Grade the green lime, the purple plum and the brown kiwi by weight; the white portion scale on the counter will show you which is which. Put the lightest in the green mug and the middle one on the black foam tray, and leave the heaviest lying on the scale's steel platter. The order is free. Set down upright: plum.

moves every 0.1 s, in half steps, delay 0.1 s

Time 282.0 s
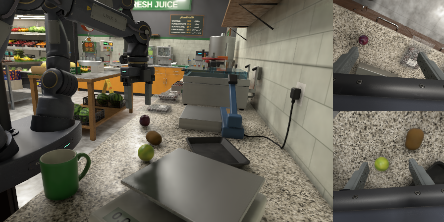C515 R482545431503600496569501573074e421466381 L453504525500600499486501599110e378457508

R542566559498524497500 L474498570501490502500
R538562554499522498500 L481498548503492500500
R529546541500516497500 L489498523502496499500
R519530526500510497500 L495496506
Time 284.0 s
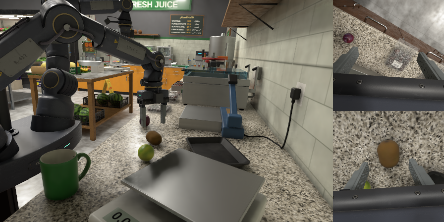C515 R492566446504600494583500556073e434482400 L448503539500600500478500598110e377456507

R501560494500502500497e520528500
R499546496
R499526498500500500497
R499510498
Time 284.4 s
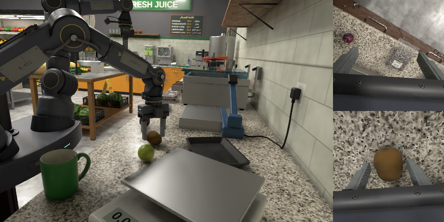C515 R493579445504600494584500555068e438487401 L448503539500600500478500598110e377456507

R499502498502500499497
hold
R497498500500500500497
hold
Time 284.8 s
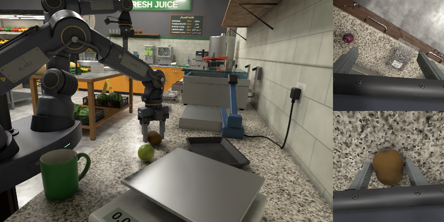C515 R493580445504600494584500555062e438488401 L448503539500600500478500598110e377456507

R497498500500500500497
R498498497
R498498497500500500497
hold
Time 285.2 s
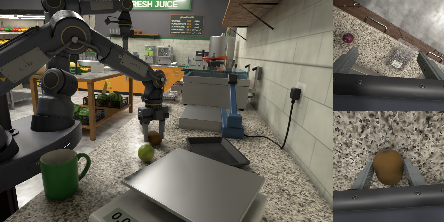C515 R493580445503600494584500555056e438488401 L448503539500600500478500598110e377456507

R499498498499500498497
hold
R497498500502500499497
hold
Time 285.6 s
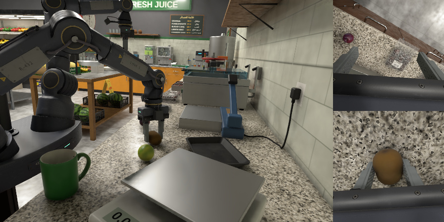C515 R493580445504600493584500555051e438488401 L448503539500600500478500598110e377456507

hold
hold
R499486498
R499470496500500500497
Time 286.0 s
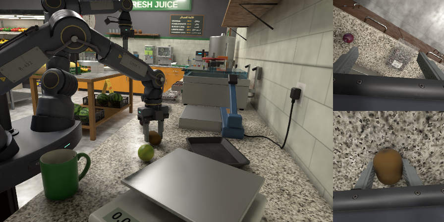C515 R493580445504600494584500555049e438488401 L448504539500600500478500598110e377456507

R503452476500500500496
R507438451500498500508
R513440422
R516448405500498500508
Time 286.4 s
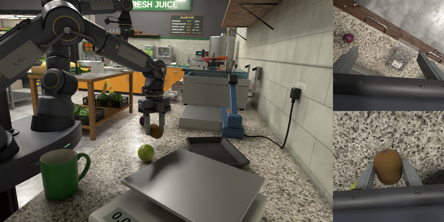C515 R495570438504600494583500555048e436483397 L448503539500600500478500598110e377456507

R518454398
R520452397500498500500
R519452400
R519450396498498501500
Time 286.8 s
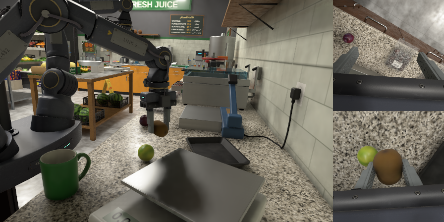C515 R499560417504600495583500556048e433477383 L448503539500600500478500598110e377456507

R518452398498496501500
R518452398
R518452398499498498500
R518454398e491498450
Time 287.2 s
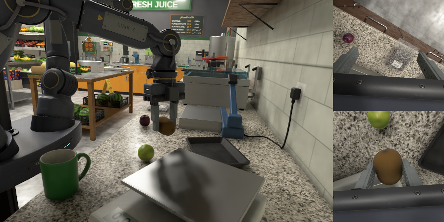C515 R503550396504600494581500558048e430474372 L448503539500600500478500598110e377456507

R517452397500498500500
R519452396
R518454398500498500500
R520452397499496498500
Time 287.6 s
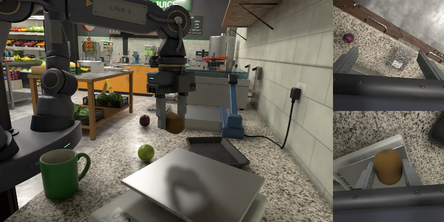C515 R508541374504600494581500559048e429474363 L448503539500600500478500598110e377456507

R520454397
R522464396500498500500
R527490400500498500500
R531520406500498500500
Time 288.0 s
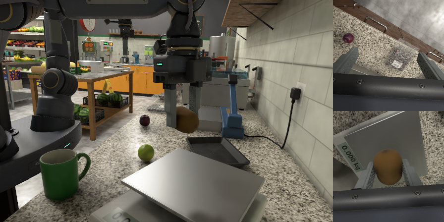C515 R513532353504600495579500561048e431478357 L448503539500600500478500598110e377456507

R531560436
R527588466499498498500
R522592486
R514576492
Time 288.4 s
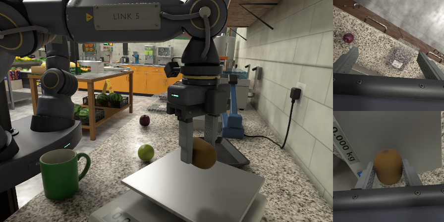C515 R519546341504600495578500562048e438488353 L448503539500600500478500598110e377456507

R508548497500500500500 L497498500
R502528499500500500518
R497510500
R496502501
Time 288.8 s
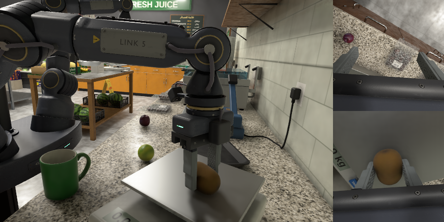C515 R521556340505600494578500562048e440493352 L448503539500600500478500598110e377456507

R497500500
hold
hold
hold
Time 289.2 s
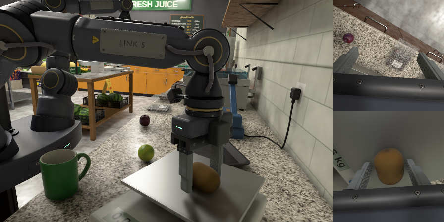C515 R521556340505600494578500562066e440493352 L448503539500600500478500598110e377456507

hold
R496486501500498500500
R494470502
R489444505500496500500
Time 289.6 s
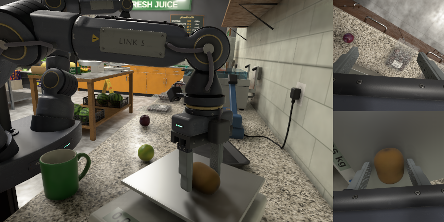C515 R521555340504600494578500563066e440492352 L448503539500600500478500598110e377456507

R484424512500494500500
R473422534501488502500
R461438560501484502508
R455476581501480502500
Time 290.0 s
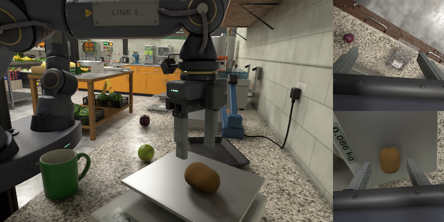C515 R517540345504600495574500567066e437486353 L448503539500600500478500598110e377456507

R455512591504478502500e464456504
R457534597504476502500e472468505
R459538594501476502500e480476510
R457538595502478503500e486480518
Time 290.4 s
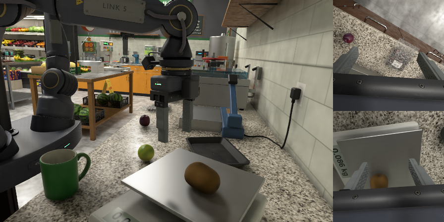C515 R508543365504600497562500579074e429476355 L448503539500600500478500598110e377456507

R456536593502478503500e491486519
R456538593502478503500
R457538595501478502500
R457538595501478502500
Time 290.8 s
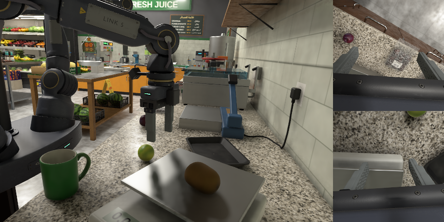C515 R499552385502600498548500588074e427473359 L448503539500600500478500598110e377456507

R458538592502478503500
R458536586502478503500
R465530574501480502500
R474520556501486502500
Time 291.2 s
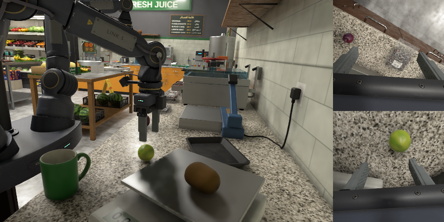C515 R491560404501600499533500594074e428472366 L448503539500600500478500598110e378456507

R483512532501492502500
R492506513
R495502503
hold
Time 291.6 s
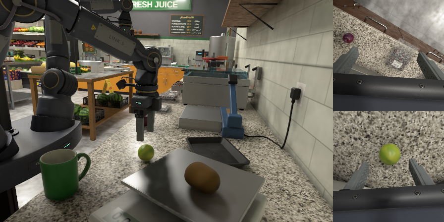C515 R488562411500600500528500596074e429473369 L448503539500600500478500598110e378456507

hold
R499506498
R500518500502500499497
R502536499502500499496
R502552499
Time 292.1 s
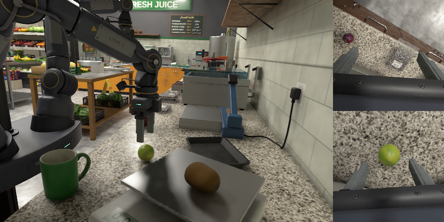C515 R488564411500600500528500596074e430473369 L448503539500600500478500598110e378456507

R500560500500500500497
R499556498
R497542500500500500497
R497526500
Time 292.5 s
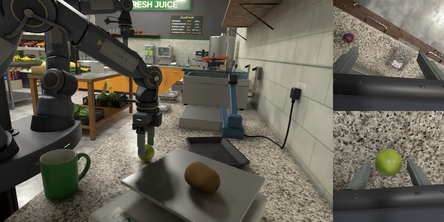C515 R489576411500600500528500596068e434478371 L448503539500600500478500598110e378456507

R499510498499500498497
hold
R497498500500500500497
hold
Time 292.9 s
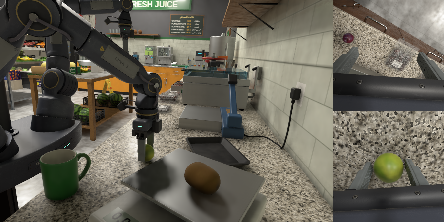C515 R489580411500600500528500596062e435479372 L448503539500600500478500598110e377456507

R499498498500500500497
R499498498
R499500498502500499497
R497500500
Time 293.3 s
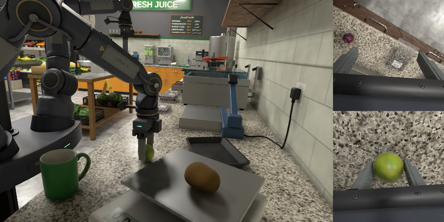C515 R489579411500600500528500596056e435479372 L448503539500600500478500598110e377456507

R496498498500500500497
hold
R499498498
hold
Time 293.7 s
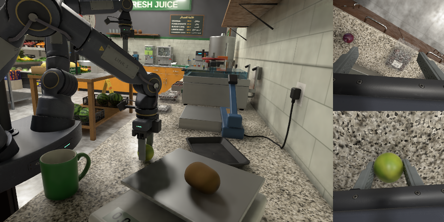C515 R489580411500600500528500596051e435479371 L448503539500600500478500598110e377456507

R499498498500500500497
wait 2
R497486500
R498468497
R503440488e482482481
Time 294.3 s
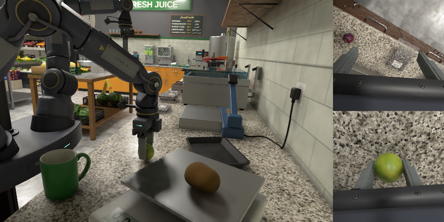C515 R489578411500600500528500596050e435479371 L448503539500600500478500598110e377456507

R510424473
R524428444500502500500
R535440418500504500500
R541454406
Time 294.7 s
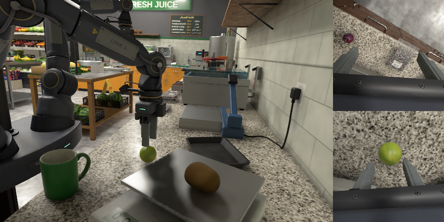C515 R493564403500600500529500596052e431475367 L448503539500600500478500598110e377456507

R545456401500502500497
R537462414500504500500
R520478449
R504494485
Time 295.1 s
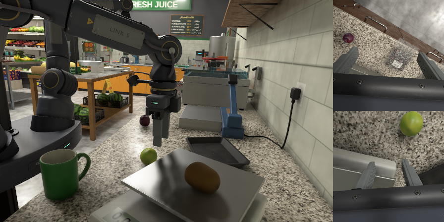C515 R502555384500600500532500595048e430476359 L448503539500600500478500598110e378456507

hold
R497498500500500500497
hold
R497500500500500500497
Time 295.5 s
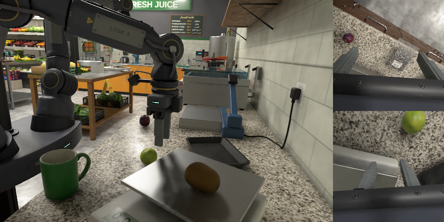C515 R502555384500600500532500595042e430476359 L448503539500600500478500598110e377456507

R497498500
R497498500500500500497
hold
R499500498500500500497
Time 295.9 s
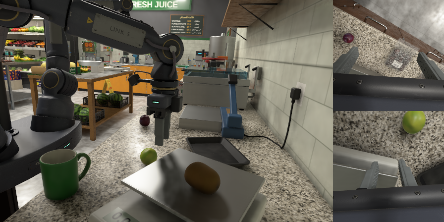C515 R502555384500600500532500595036e430476359 L448503539500600500478500598110e377456507

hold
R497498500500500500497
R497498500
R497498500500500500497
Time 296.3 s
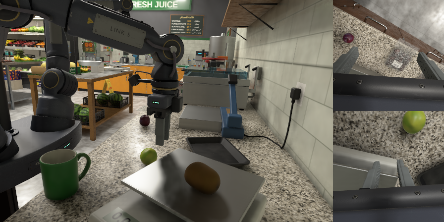C515 R502555384500600500532500595030e430476359 L448503539500600500478500598110e377456507

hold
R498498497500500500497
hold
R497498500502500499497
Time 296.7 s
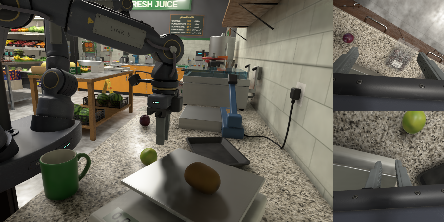C515 R502555384499600500532500595024e430476359 L448503539500600500478500598110e377456507

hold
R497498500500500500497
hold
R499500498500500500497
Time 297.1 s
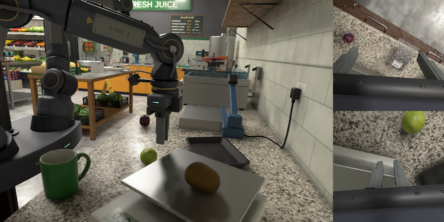C515 R502555384500600500532500595018e430476359 L448503539500600500478500598110e377456507

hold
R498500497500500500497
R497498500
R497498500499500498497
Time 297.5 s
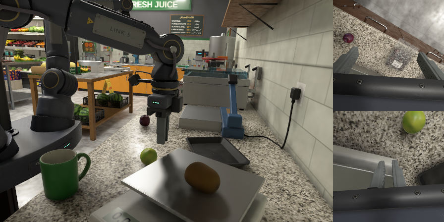C515 R502555384500600500532500595012e430476359 L448503539500600500478500598110e377456507

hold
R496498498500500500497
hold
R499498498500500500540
